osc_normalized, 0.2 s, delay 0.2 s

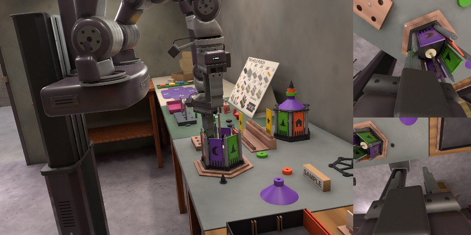R 333 -229 296, 0 0 -100, 14 -99 0, 52. L 338 56 112, 0 0 -100, 59 -81 0, 1. Base. Camera 250 -988 475, -2 96 -27, 99 -1 -11

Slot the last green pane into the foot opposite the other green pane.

[0.000, 0.000, 0.000, 0.000, 0.000, 0.000, -0.11, 0.000, 0.000, 0.000, 0.000, 0.000, 0.000, 0.99, 0.000, 0.000, 0.000]
